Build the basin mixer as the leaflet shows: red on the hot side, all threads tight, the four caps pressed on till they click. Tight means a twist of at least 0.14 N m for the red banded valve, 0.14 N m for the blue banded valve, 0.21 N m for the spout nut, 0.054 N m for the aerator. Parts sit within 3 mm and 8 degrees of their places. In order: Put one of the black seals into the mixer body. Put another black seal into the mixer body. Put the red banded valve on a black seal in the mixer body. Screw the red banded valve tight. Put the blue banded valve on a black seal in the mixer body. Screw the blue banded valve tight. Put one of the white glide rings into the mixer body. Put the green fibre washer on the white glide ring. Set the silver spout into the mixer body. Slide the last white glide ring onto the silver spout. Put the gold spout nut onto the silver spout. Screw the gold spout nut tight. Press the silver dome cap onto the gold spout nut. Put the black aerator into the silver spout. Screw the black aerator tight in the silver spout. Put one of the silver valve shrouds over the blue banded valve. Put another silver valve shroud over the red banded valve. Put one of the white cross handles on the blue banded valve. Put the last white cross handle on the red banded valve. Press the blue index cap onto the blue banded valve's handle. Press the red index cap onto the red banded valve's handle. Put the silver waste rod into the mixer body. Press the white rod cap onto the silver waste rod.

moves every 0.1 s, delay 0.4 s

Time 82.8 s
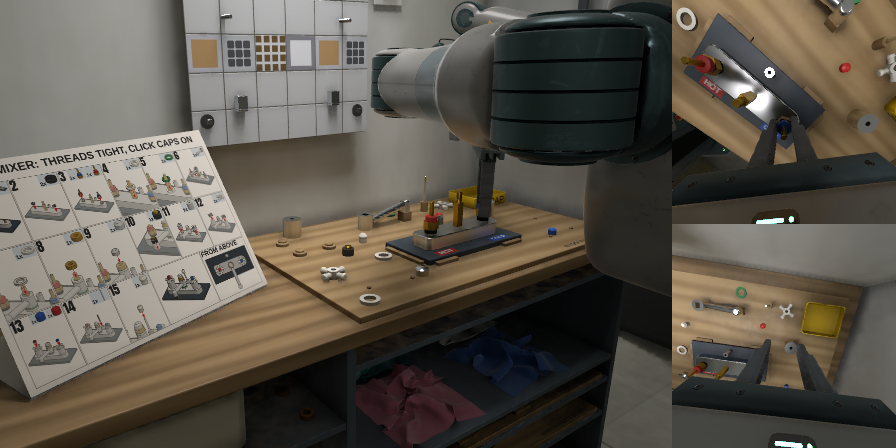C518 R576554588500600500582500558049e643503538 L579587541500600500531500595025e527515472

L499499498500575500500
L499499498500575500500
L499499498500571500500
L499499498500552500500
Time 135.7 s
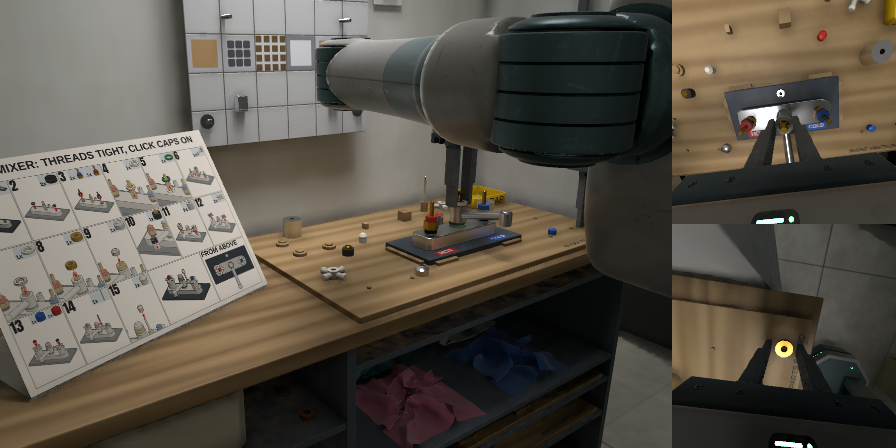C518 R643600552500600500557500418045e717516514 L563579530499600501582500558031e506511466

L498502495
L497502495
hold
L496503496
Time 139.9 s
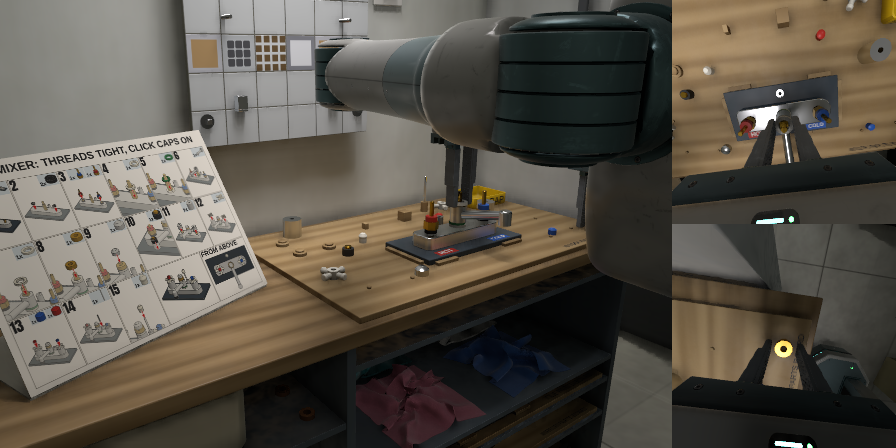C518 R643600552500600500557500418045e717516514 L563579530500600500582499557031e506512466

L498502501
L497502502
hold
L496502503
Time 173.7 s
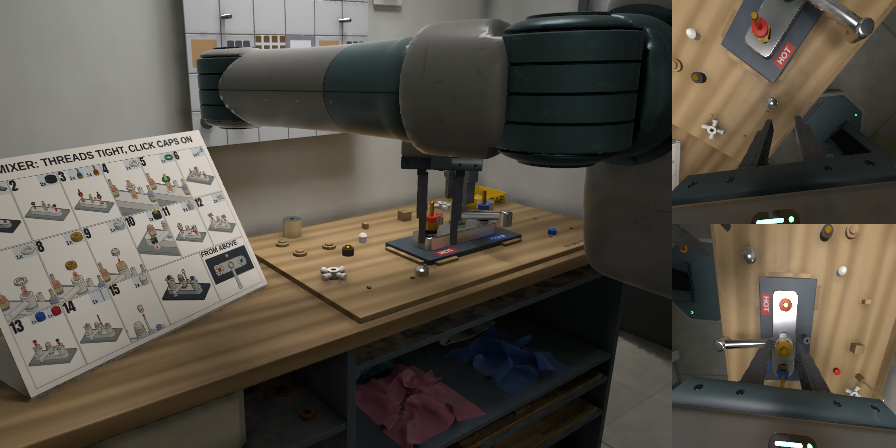C518 R563577530500600500451500587042e647509538 L544582480500600499598500482041e469515441

R500499499500422500500e499501500
R500499499501422500500
R500498499501422500500
R500499499501422500500
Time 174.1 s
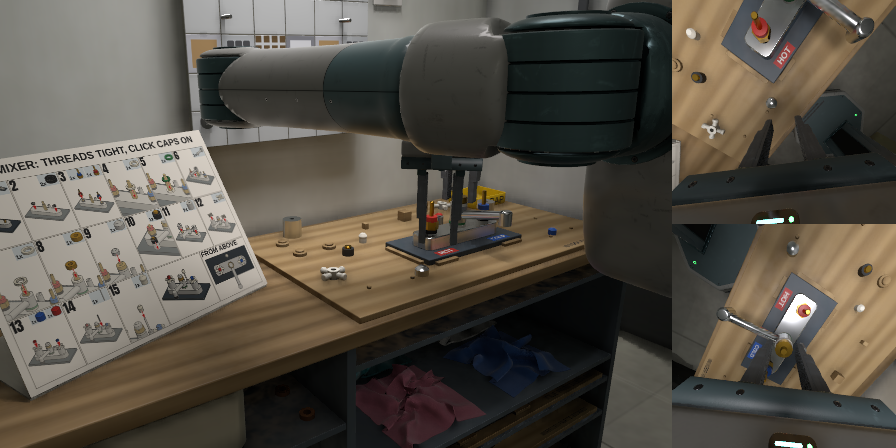C518 R563577530500600500411500545042e647509538 L544582480500600499598500482041e469515441

R500499499500422499500
R500499499500422499500e498500500
R500499498500422500500
R500498498500422500500
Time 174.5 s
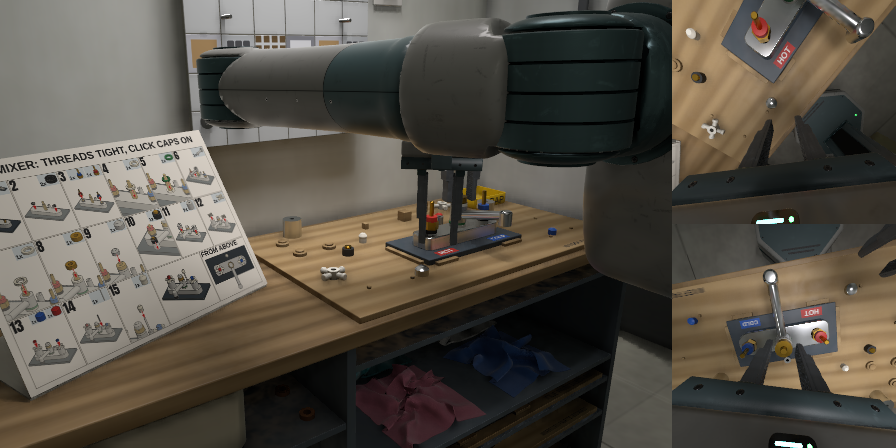C518 R563577530500600500408500461042e648509538 L544582480500600499598500482041e469515441

R501499498500422500500
R500499499500422500500
R500499499500422500500e499501500
R500499499500422500500
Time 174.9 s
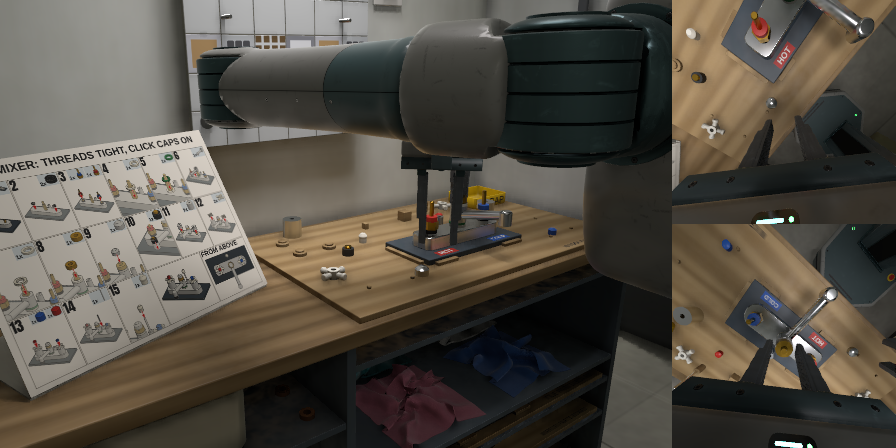C518 R563577530500600500480500402042e647509538 L544582480500600499598500482041e469515441

R500499499500422500500
R500499499501422500500
R500499499501422500500
R500499499501422499500e498500500
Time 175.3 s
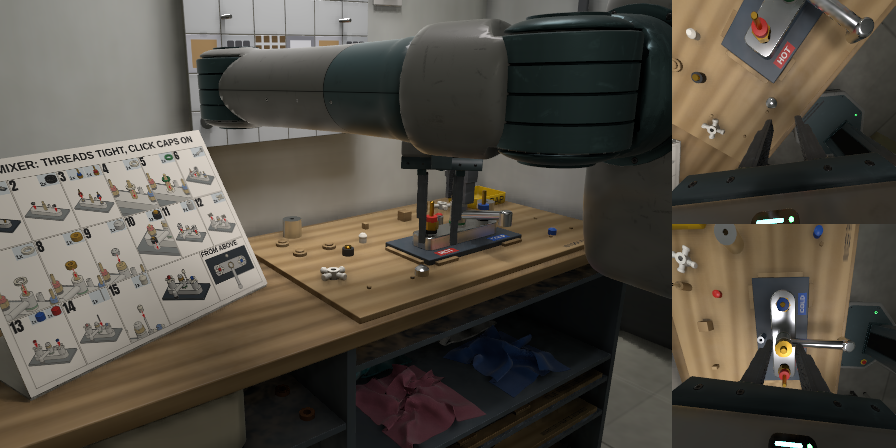C518 R563577530500600500562500421042e648510538 L544582480500600499598500482041e469515441

R500499499500426499500
R500499498500446499500
R500499499500469500500
hold
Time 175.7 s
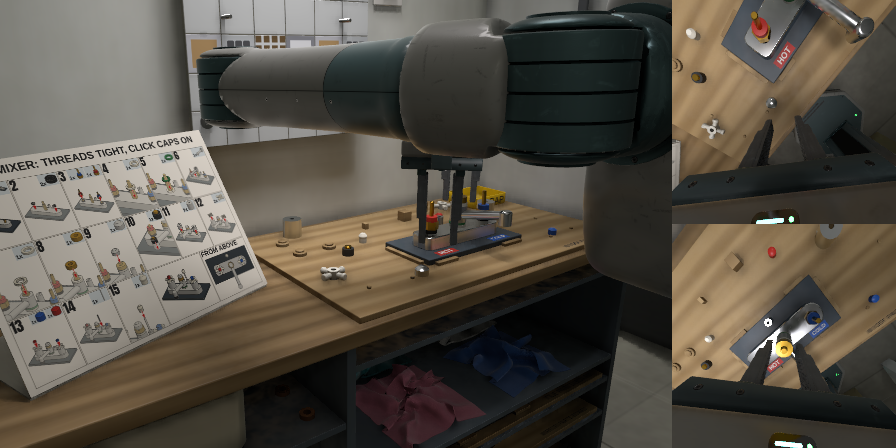C518 R563577530499600500600501496042e648510538 L544582480500600499598500482041e469515441

R500499499500496500460
R500499499500499500460
R500499498500500500471
hold
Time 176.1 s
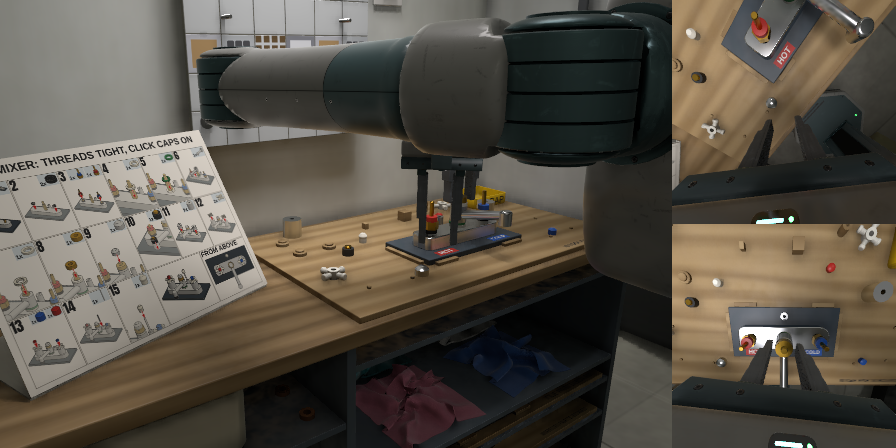C518 R563577530500600500588500548042e647510538 L544582480500600499598500482041e469515441

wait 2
R500499498500522500500
R500499499500543500500
R500499499500560500500e499499500
R500499499500567500500
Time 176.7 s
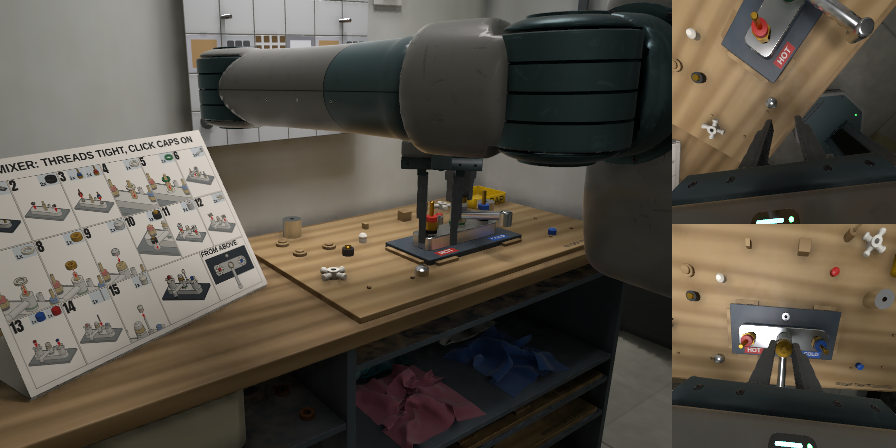C518 R563577530500600500586500552029e648510538 L544582480500600499598500482041e469515441

R500499498500570500500
R500499498500571500500
R500499498500571500500
R500499498500571500500e499500500
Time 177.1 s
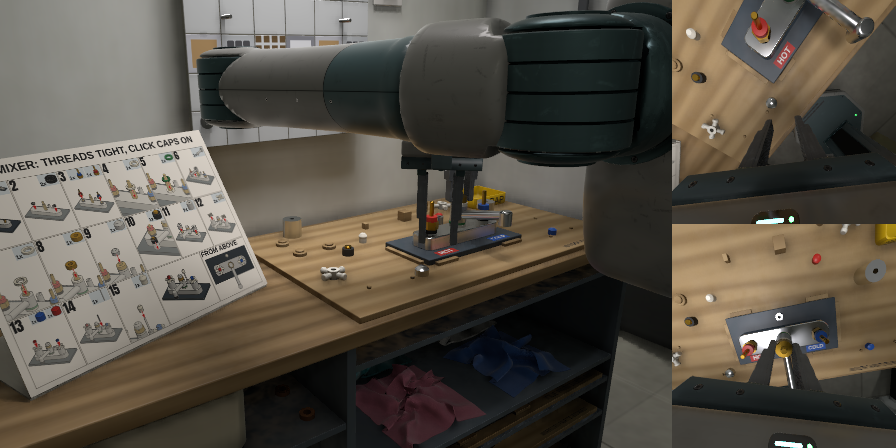C518 R563577530500600500600500509029e647510538 L544582480500600499598500482041e469514441

R500499498500571501500
R500499498500570501500
R500499499500570501500e500499500
R500499499500571501500
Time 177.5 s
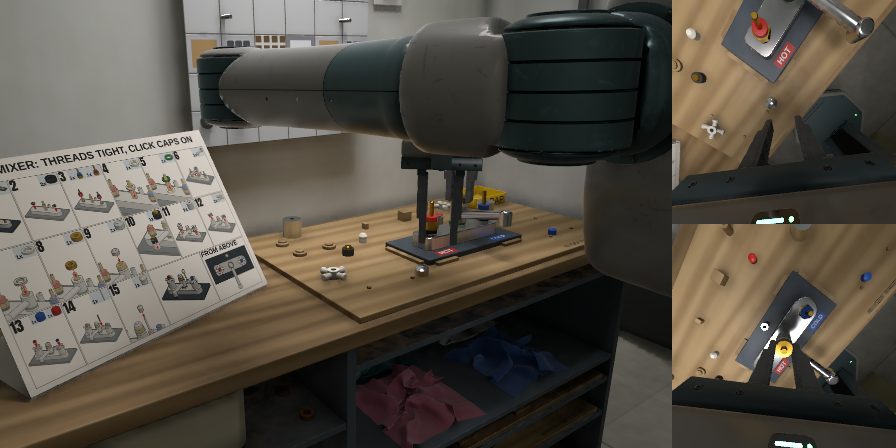C518 R563577530500600500583500444029e647510538 L544582481500600499598500482041e469515441

R500499499500571501500
R500499499500568501500
R500499499500549500500
R500499499500528500500
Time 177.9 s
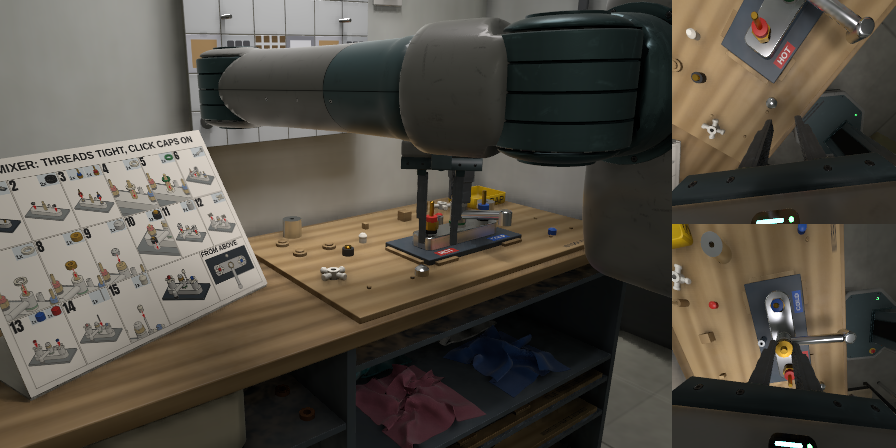C518 R563577530500600500520500402029e647510538 L544582481500600499598500483041e469514441

hold
hold
hold
hold
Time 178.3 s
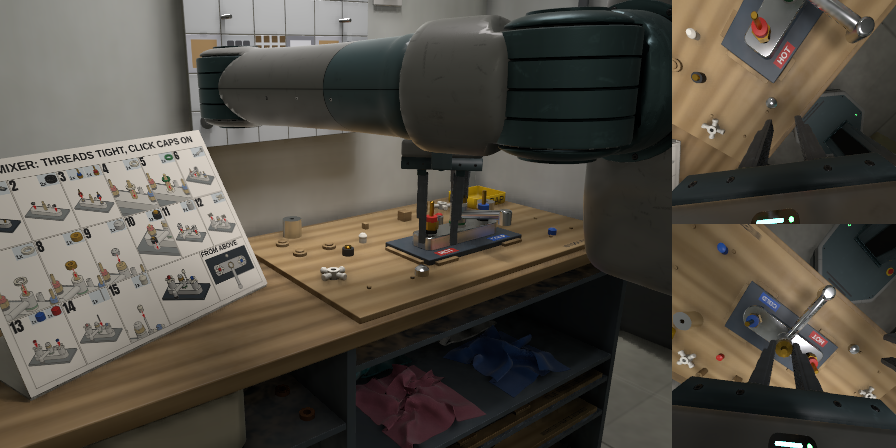C518 R563577530500600500446500416029e647510538 L544582480500600499598500482041e469514441

R500499499500510500500
R500499499500520500500e498497500 Le500502500
R500499499500528500500
R500499499500530500500
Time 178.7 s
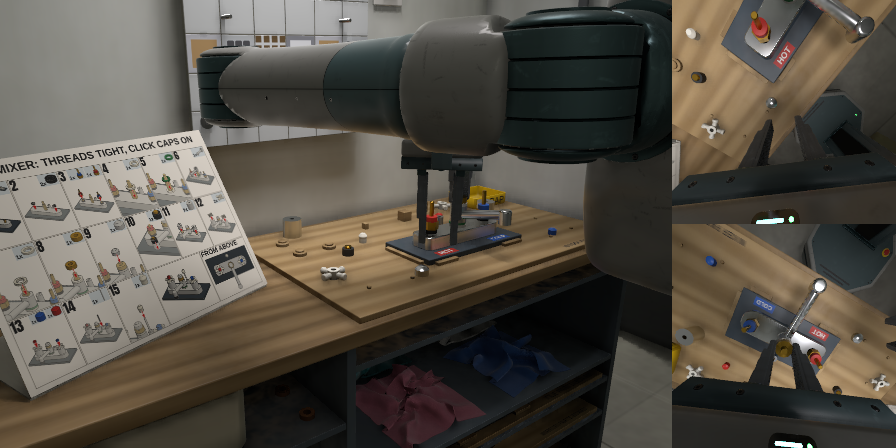C518 R563577530500600500441500419029e647510538 L544582480500600499598500482041e469514441

R500499499500531500500
R500499499500532500500
R500499499500532500500
R500499499500532500500
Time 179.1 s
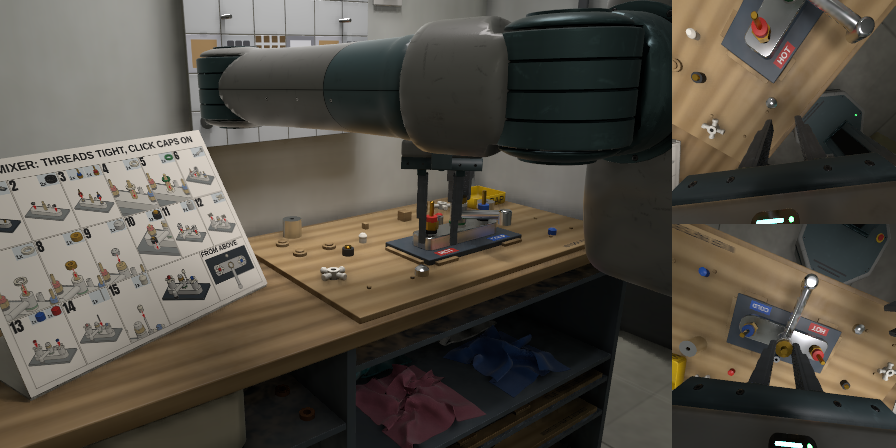C518 R563577530500600500429500430029e647509538 L544582480500600499598500483041e469515441

R500499499500532500500
R500499499501532500500
R500499499501532500500
R500499499500531500500
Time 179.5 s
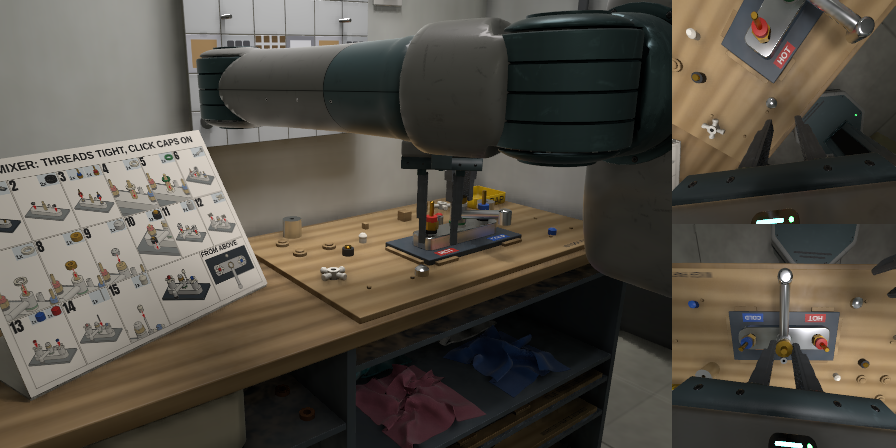C518 R563577530500600500407500462029e647509538 L544582480500600499598500482041e469515441

R500499498500527500500
R500499499500496500500
hold
hold
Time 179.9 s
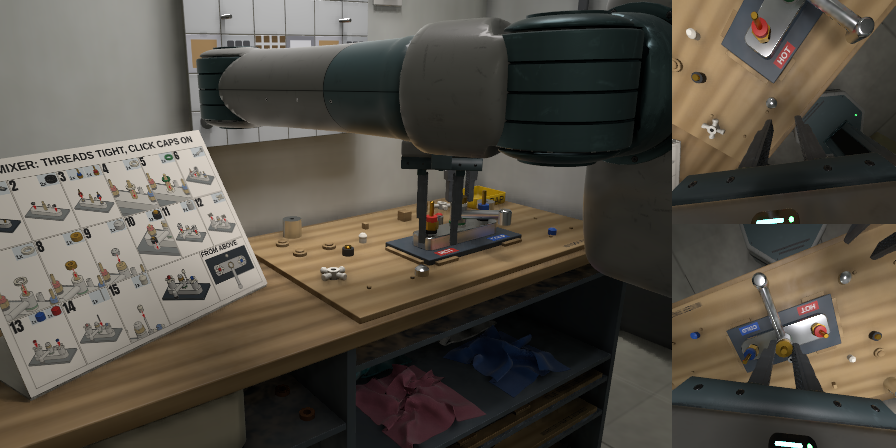C518 R563577530500600500400500491029e647509538 L544582480500600499598500483041e469515441

hold
hold
R500499498500498500516
hold
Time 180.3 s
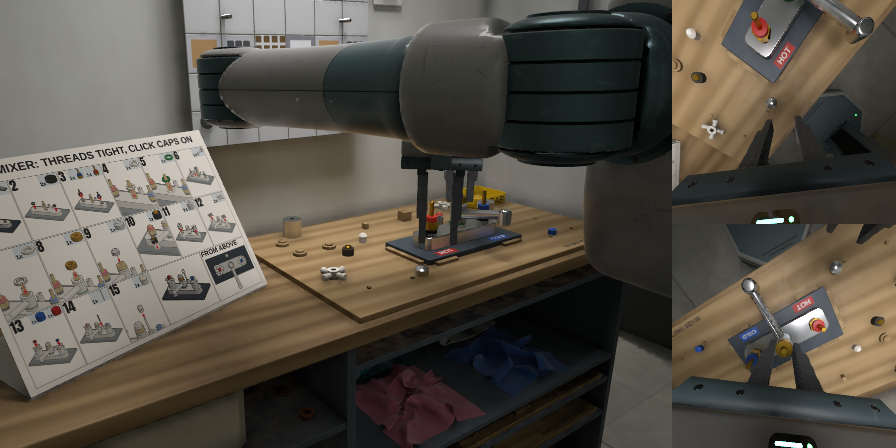C518 R563577530500600500400500500029e647510538 L544582480500600499598500482041e469515441

hold
R500499499
hold
hold
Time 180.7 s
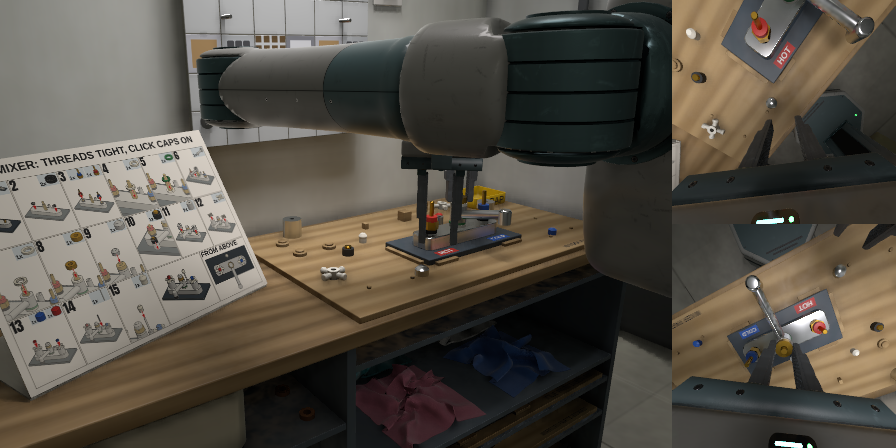C518 R563577530500600500400500497031e647510538 L544582480500600499598500482041e469515441

hold
R500498499 L499500500
R501491500 L497503504
R502484502501498500500 L493508510
R506479510501491500500 L489517518
R510478518500482500500 L485524523501500500500
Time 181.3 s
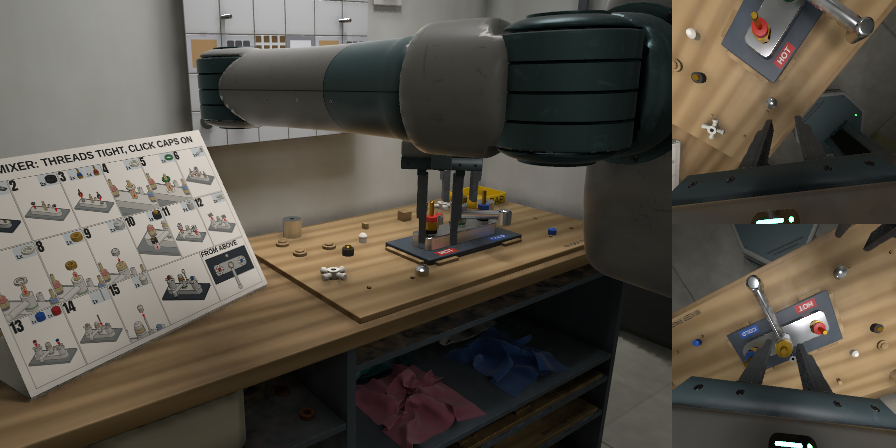C518 R563577530500600500400500495045e647510538 L544582480500600499598500482041e469515441

R511483521500467500500 L487525520
R510489519500454500500 L491521513
R509494517500444499500 L496513506
R509497516500440499500e505500500
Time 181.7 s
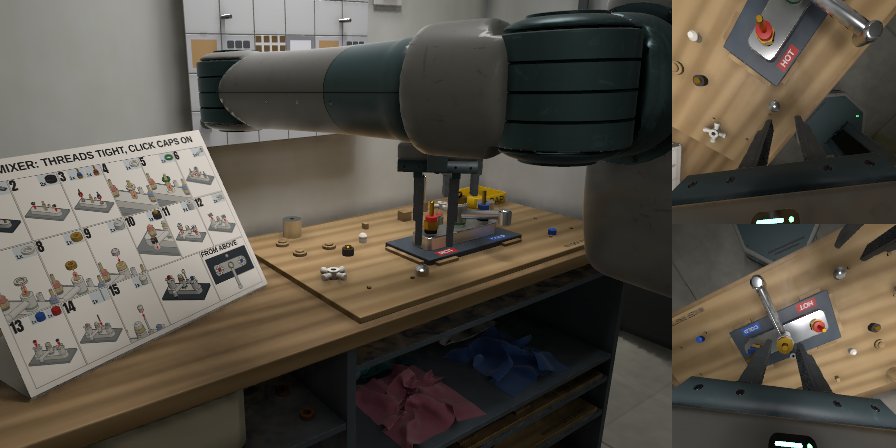C518 R564573532500600501400500490045e649507538 L542586484500600499598500482041e469517441

R510498517500438499500e506501500
R511499519500438500500e508501499
R511501520500438500500e509503500
R512501522500438500500
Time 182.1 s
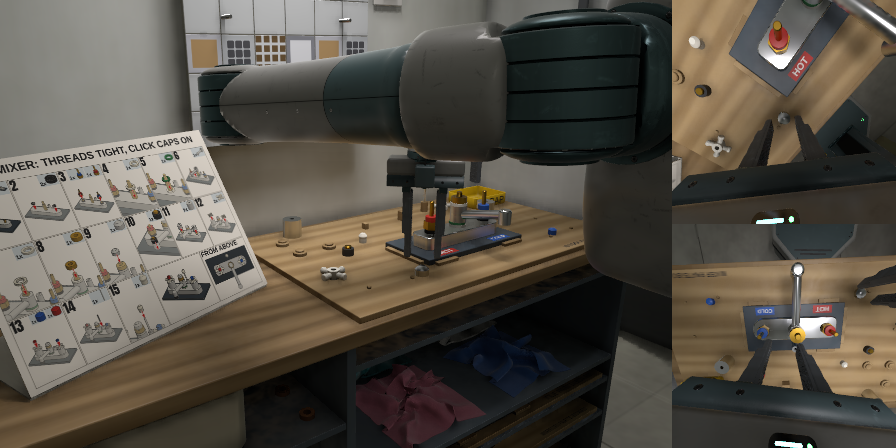C518 R567569539500600500417500444045e652507538 L539592489500600500598500482041e469521440

R512501523500438500500
R513503523500437500500
R513503524501437500500
R513503524501437500500
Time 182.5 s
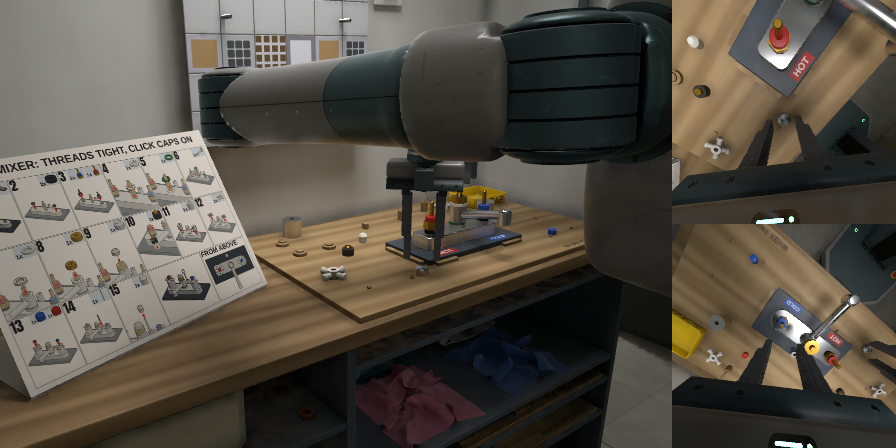C518 R570570545500600500471500404045e655507538 L539592489500600500598500482041e469521440

R512503524501438500500
R512503523500438499500
R512503522500438499500
R512503521500438499500
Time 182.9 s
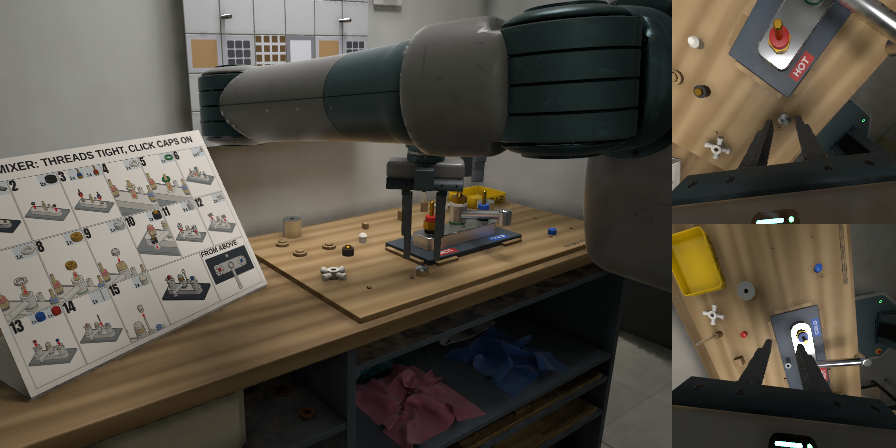C518 R574570552500600500531500405045e658508538 L539593489500600500598500482041e469521440

R511504520500438500500
R510504518501438500500
R509505517501437500500
R508506516501439500500
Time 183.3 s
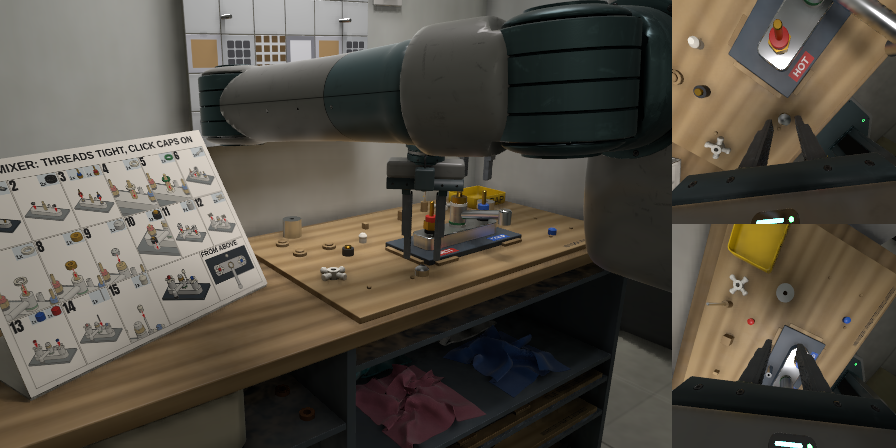C518 R578572561500600500589500454045e660509538 L539592489500600500598500482041e469521440

R509510518501449499500
R510515520500463499500
R509518516500478499500
R506518511500489500500
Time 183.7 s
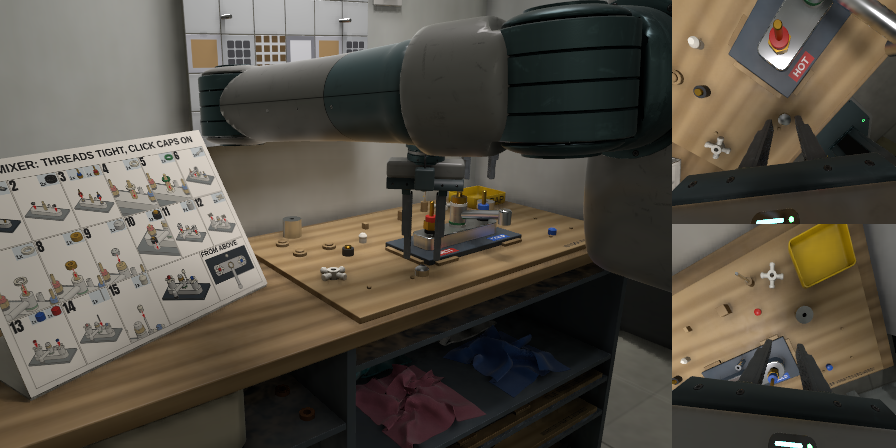C518 R581574567500600500598500521045e662511537 L539592489500600500598500482041e469520440

R503512505
hold
hold
hold
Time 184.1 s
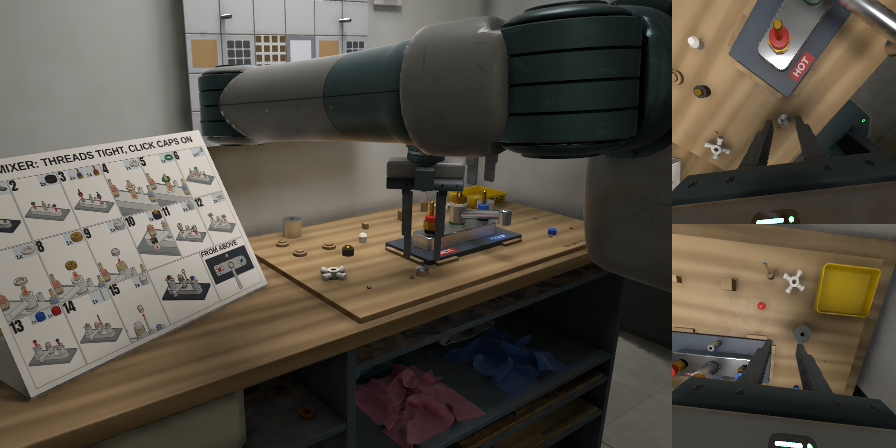C518 R584578573500600500583500556045e662512537 L539592489500600500598500482041e469520440

hold
L500504499
L500509498
L501515498500499500500
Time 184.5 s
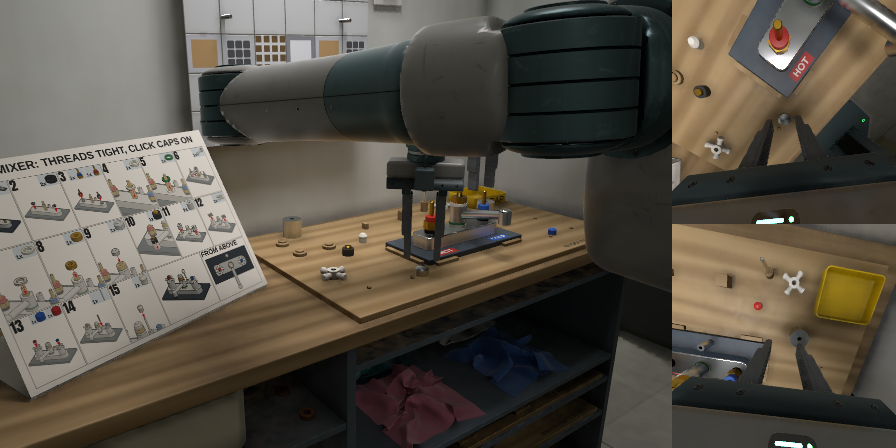C518 R585581574500600500581500559045e662514537 L539592489500600500598500482041e469520440

L501517498
L501517498
L500513498
L500508498
hold
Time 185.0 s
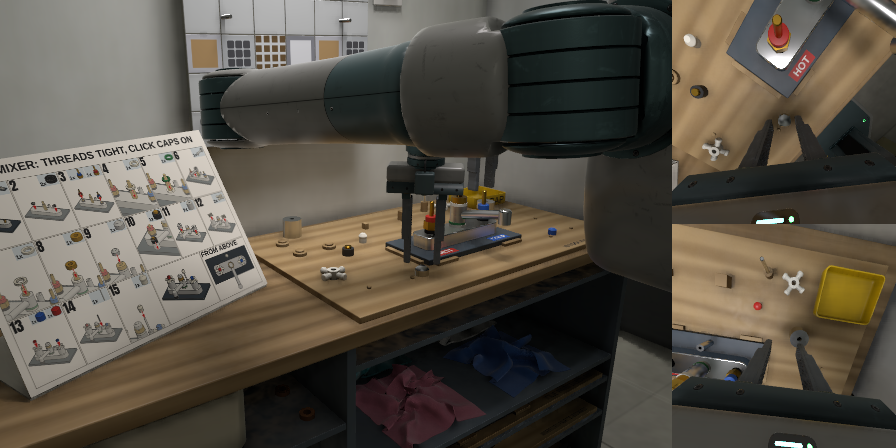C518 R585581574500600500581500559045e662514537 L539595489500600500598500483041e469522440

L499501499
hold
L499500499500500500460
L500499499
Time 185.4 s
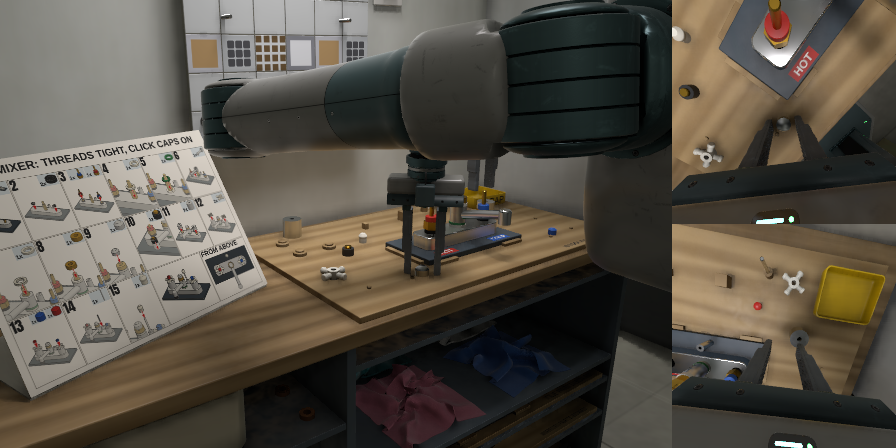C518 R585581574500600500581500559045e662514537 L539600489500600500599500483041e470525440

L500499499
hold
hold
hold
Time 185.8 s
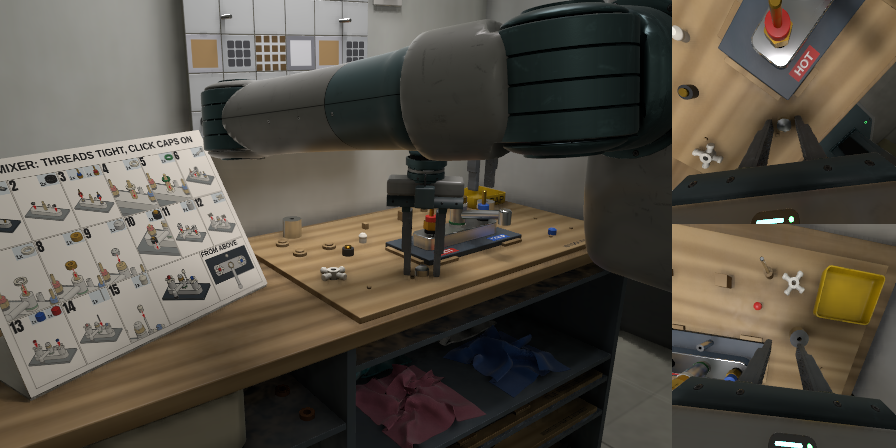C518 R585581574500600500581500559045e662514537 L539600489500600500599500483025e470525440

L500492499
L501484500
L504469506
L508458513
L514452523500498500500
L519451531500495500500
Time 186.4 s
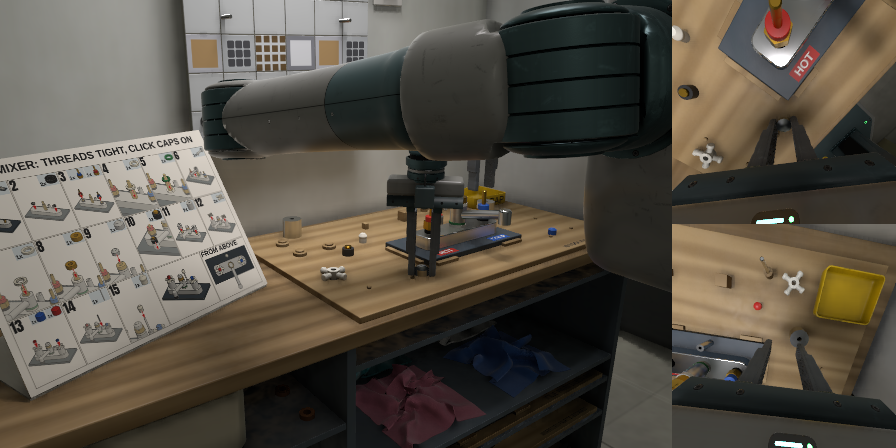C518 R585581574500600500581500559045e662514537 L539600489500600500599500483025e470525440

L524455538500492500500
L527458543501490500500
L529463547501490500500
L529467549501490500500
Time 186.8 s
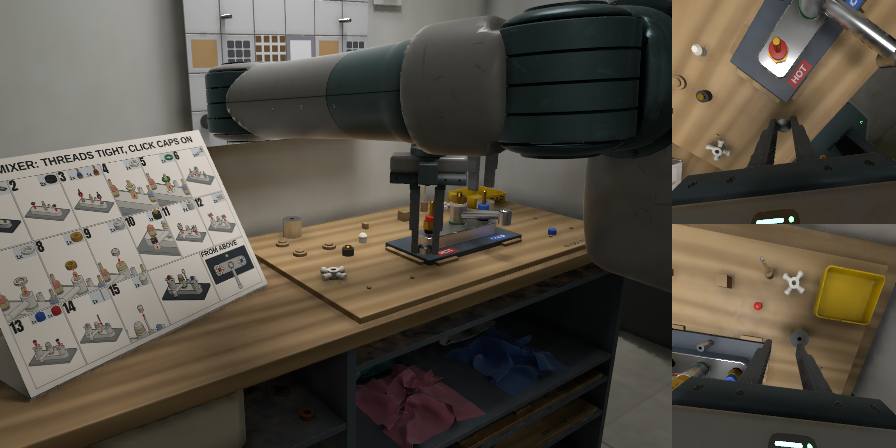C518 R585581574500600500581500559045e662514537 L541589493500600500599500484025e472518443

L530470550501489500500
L530474551501489500500
L528484547501491500500
L525496541501493500500
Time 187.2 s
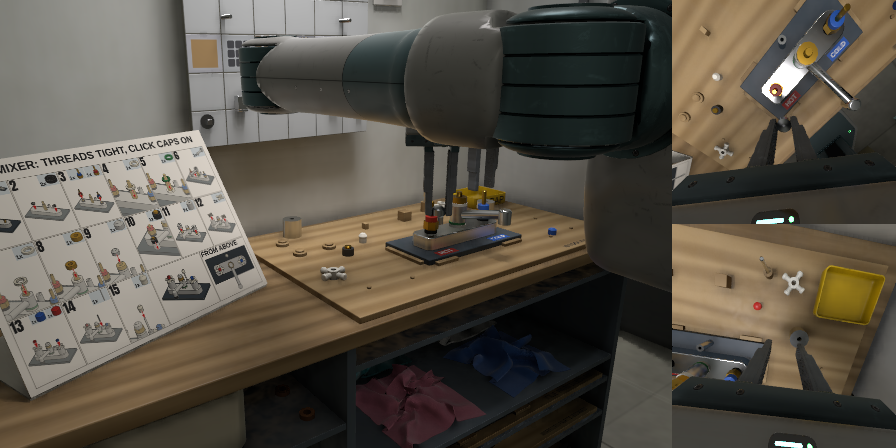C518 R585581574500600500581500559045e662514537 L549575506500600499600500493025e483510453

L517506528
L509511515502497500500
L503510505
hold
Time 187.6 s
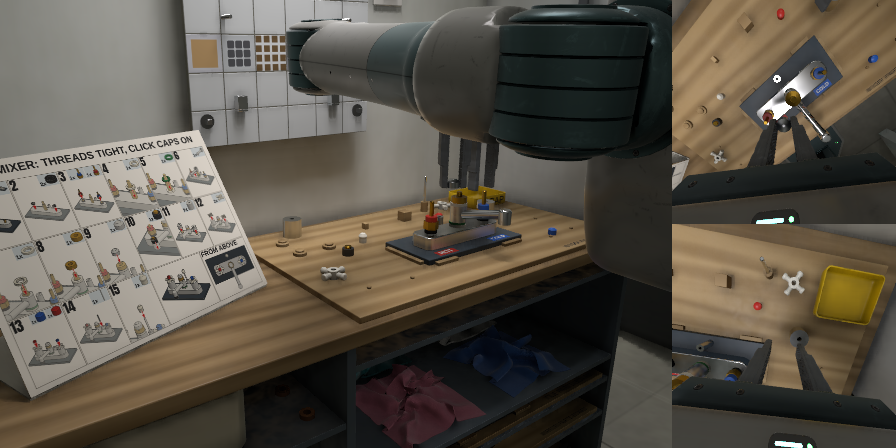C518 R585581574500600500581500559045e662514537 L560567524500600499600500506025e502505464

hold
hold
L500499499
hold
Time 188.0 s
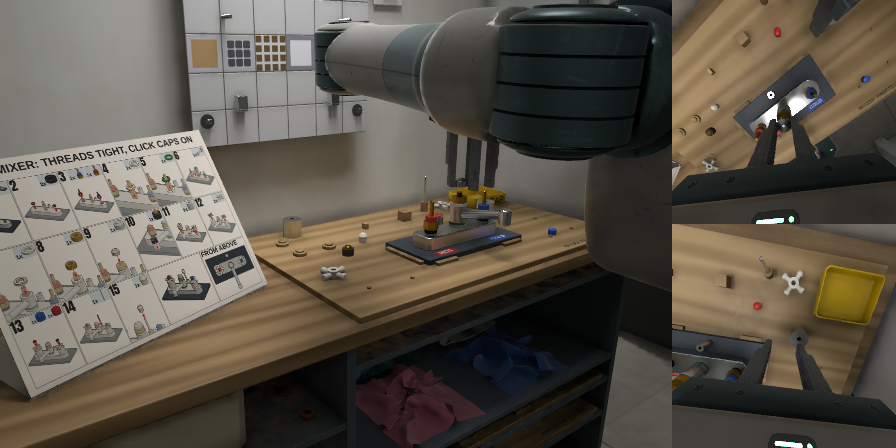C518 R585581574500600500581500559045e662514537 L563569530500600500600500509025e506506466

hold
hold
hold
L500501499
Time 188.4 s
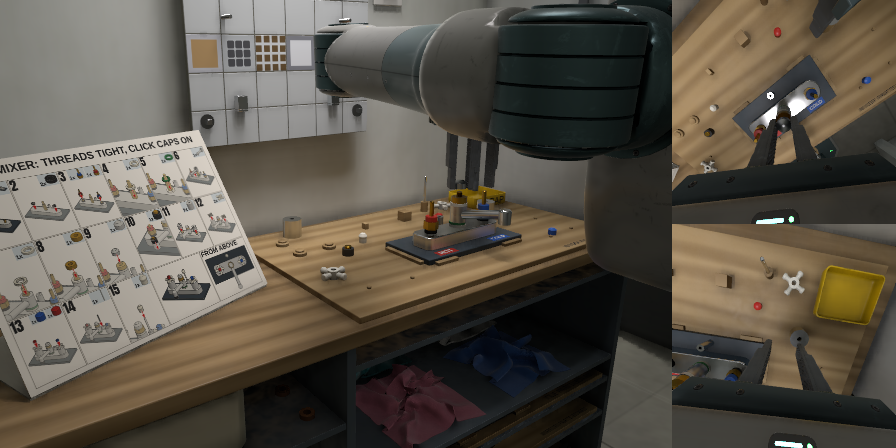C518 R585581574500600500581500559045e662514537 L563570530500600500600500509025e506506466

L500504499
L500507499
L500509499
L500509498
L500510498
L500509498
L499508498
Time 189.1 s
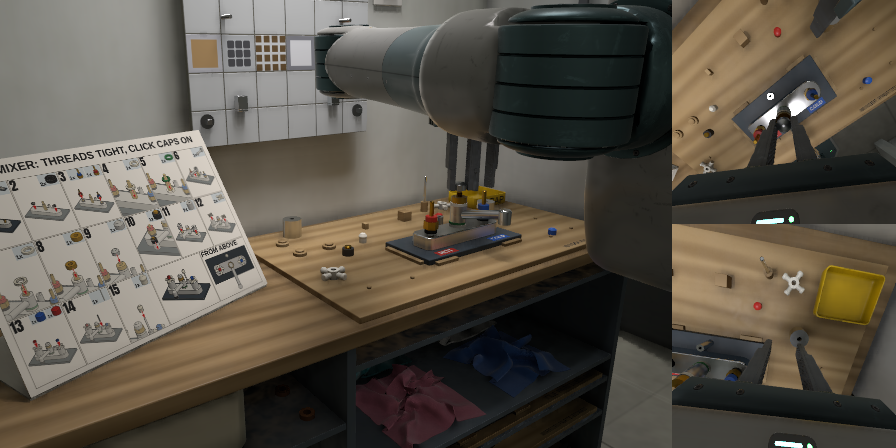C518 R585581574500600500581500559045e662514537 L563572530500600500600500509025e506508466

hold
R500500499
hold
hold
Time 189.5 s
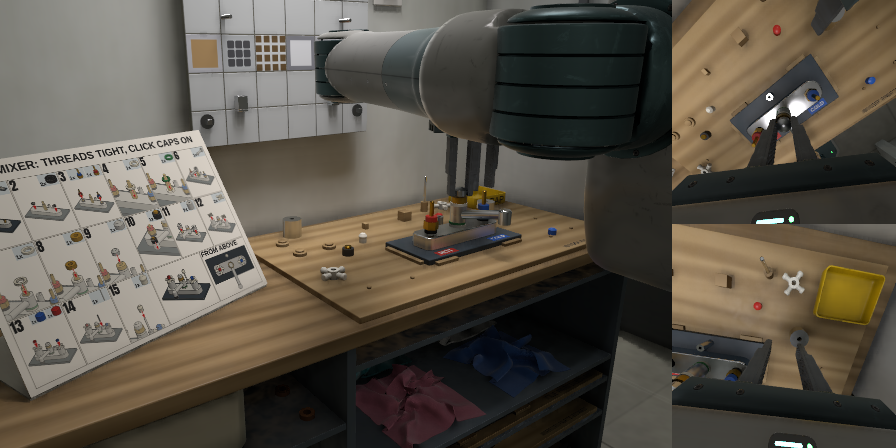C518 R585581574500600500581500559045e662514537 L563574530500600501600500509025e506509466

L500503499
L500500498
L500499498
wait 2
L500499498500501500515
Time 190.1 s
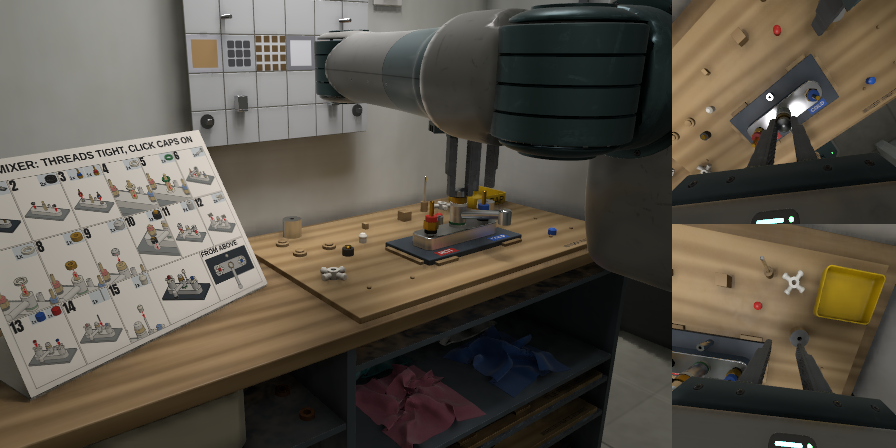C518 R585581574500600500581500559045e662514537 L563574530500600501600500509025e506509466

hold
hold
hold
hold
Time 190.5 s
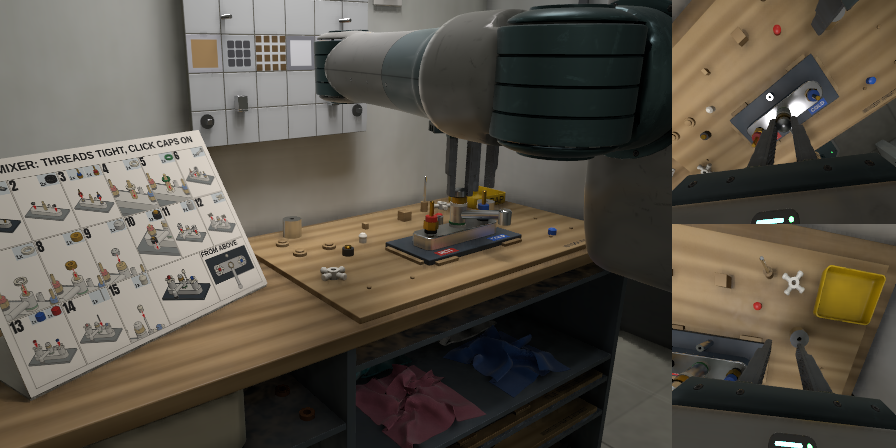C518 R585581574500600500581500559045e662514537 L563574530500600501600500509025e506509466

hold
R501491497 L499491499
R503484492499501499500 L496482498500499500500
R510479479495510497500 L483474495500498500500
R518480463488520493500 L468472490500496500500
R525488447481531491500 L453482486500490500500
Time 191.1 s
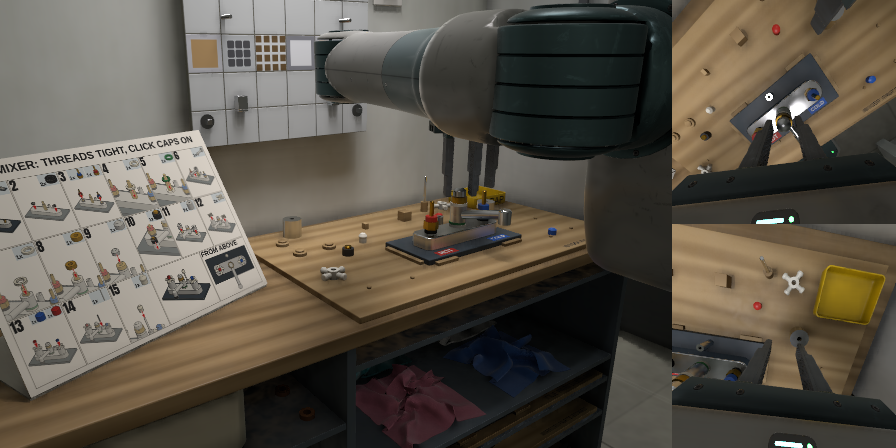C518 R585581574500600500581500559045e662514537 L563574530500600500600500508040e506508466

R528497437475538491500 L443496483500484500490
R529505431471543492500 L437511482500480500500
R528508429469545495491e541519490 L434520482500480500500
R524509430467547499500e554522484 L434525481499481500500
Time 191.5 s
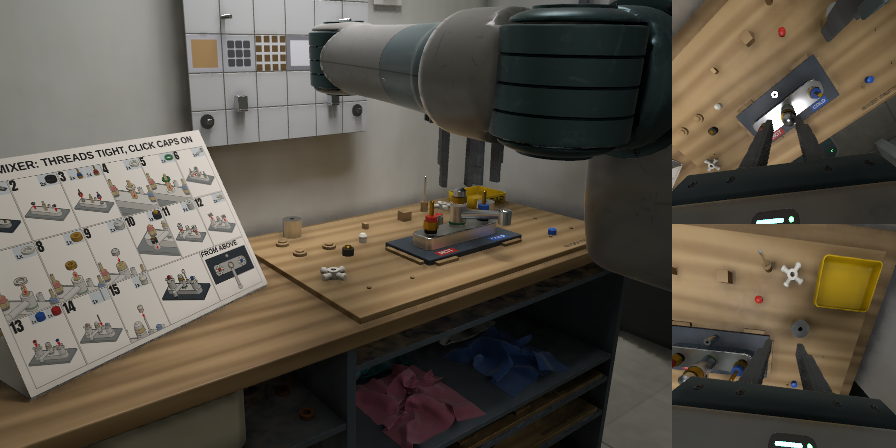C518 R589576567503600493588501548045e664512537 L557567529500600500599500511040e499504463

R520508434465548504500e565525477 L434528481499482500500
R514508440465550509500e574525469 L435530481500481500500
R509507448465551513500 L436533481500481500500
R503505456467551518500 L442537483500484500500
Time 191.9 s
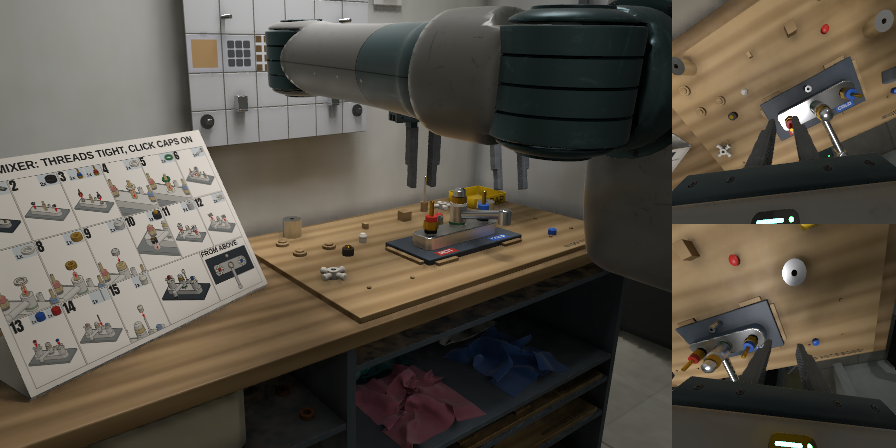C518 R597577549502594466599501510040e672515535 L540569524500600501596500529030e488506456

R499504464470551523500 L452538485500488500500
R497503474475550526500 L468535490
R498504483480546525500 L481527494500496501500
R500509491487534518500 L491517496
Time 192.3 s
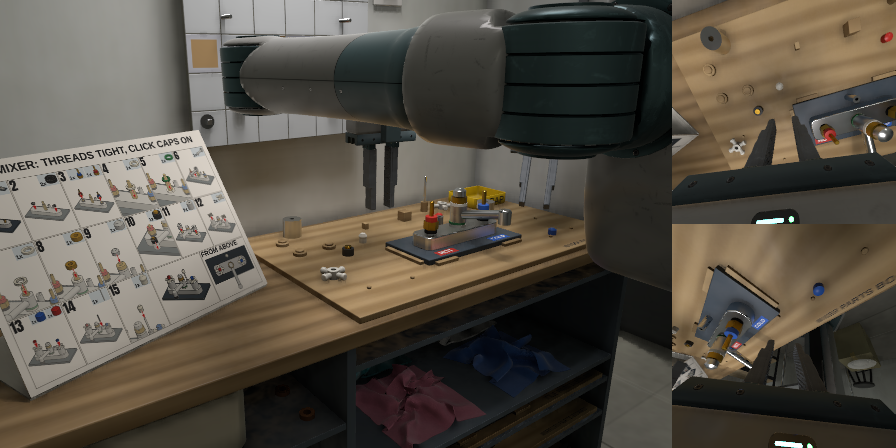C518 R602580530471575441590502457036e696523527 L519579519500600500588500548030e474512446

R502513496493521510500
R501511498
hold
R500502498
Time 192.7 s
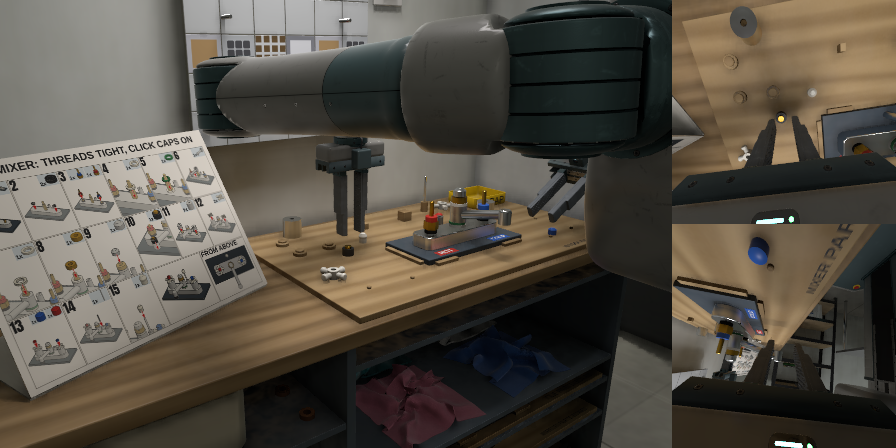C518 R601582519421541454551502414036e724525506 L507591515500600500582500557030e468519439

L501499499
hold
hold
hold
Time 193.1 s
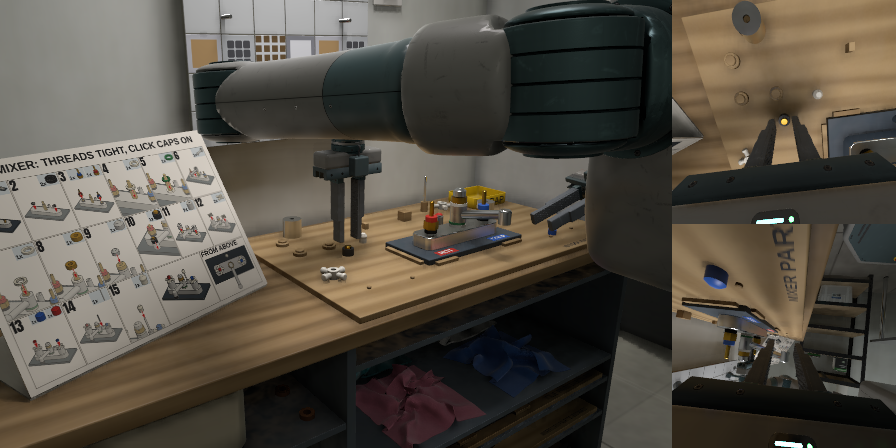C518 R601585518414534463539501408036e726525504 L506592515500600500582500558030e468519439

hold
R500499499
hold
hold
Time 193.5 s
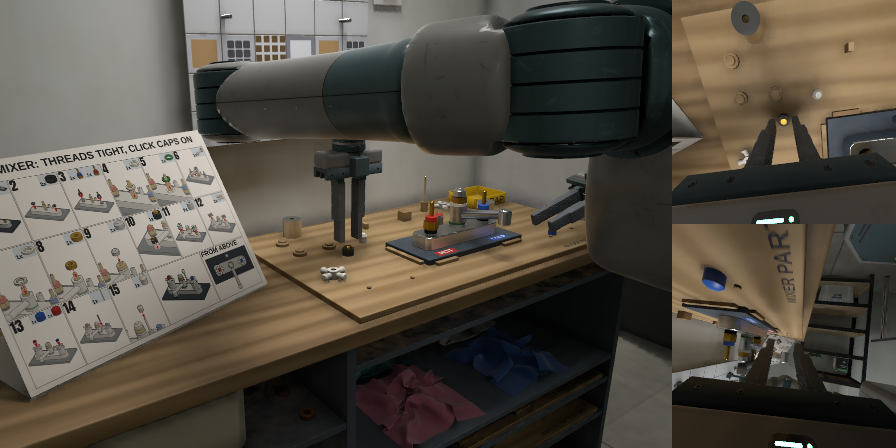C518 R602586518414534463539501408036e726525504 L506592515499600500582500557030e468519439

L500504498
L500508498
L500512498
L499511498
hold
L499504498
hold
L500500499
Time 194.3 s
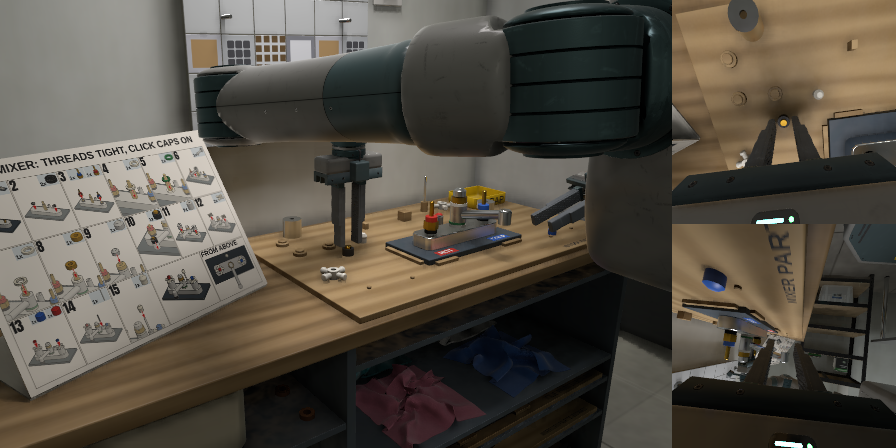C518 R602586518414534463539501408036e726525504 L506595515500600500582500557030e468521439

hold
L500499499500500499470
hold
hold
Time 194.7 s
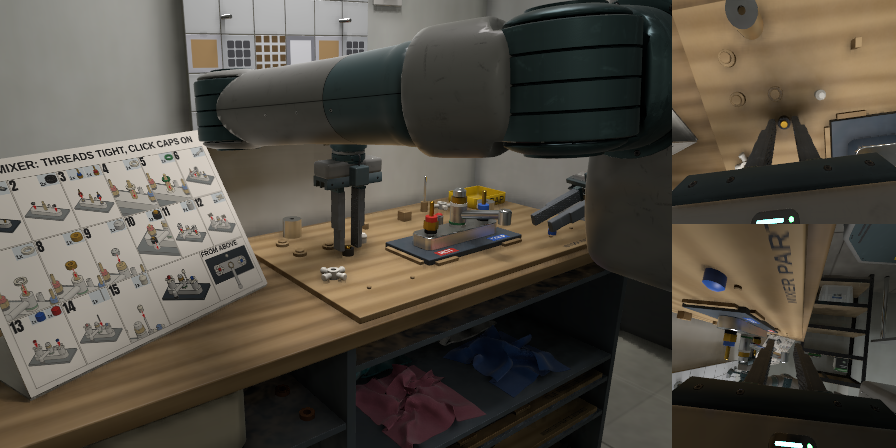C518 R602586518414534463539501408036e726525504 L506597515500600500582500557030e468522439

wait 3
L502493498
L507485497
L523477493501502500500
L539474489500503500500
L554474485500505500500
